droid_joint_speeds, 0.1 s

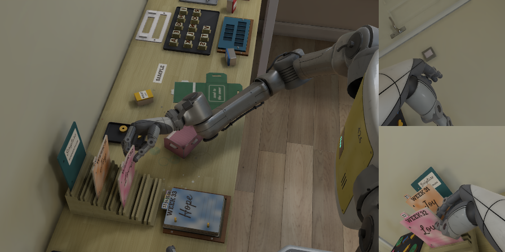R joints 20 41 -47 99 -9 -5 131, 634 -80 137, 16 95 -25, 99 -16 4, 0, tips 17 43 133, 26 57 133, 6 57 131, -11 43 72. L joints 3 94 -48 139 -59 -67 -138, 486 331 371, 79 -60 12, -61 -79 -2, 104, tips 9 10 133, 25 -112 135, 6 -113 135, -11 -113 131. Torso joints 773. Base. Camera 360 665 1176, 10 -64 -76, -98 -17 1

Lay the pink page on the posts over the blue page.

[0.12, 0.19, -0.05, 0.31, 0.10, -0.24, 0.10, 1.00, 0.000, 0.000, 0.000, 0.000, 0.000, 0.000, 0.000, 0.000, 0.000, 0.000, 0.000, 0.000, 0.00, 0.00, 0.00, 0.00, 0.00, 0.00, 0.00, 0.00, 0.000, 0.000, 0.000, 0.000, 0.000, 0.000, 0.000, 0.000, 0.000, 0.000, 0.000, 0.000, 0.001, 0.000, 0.000, 0.00]
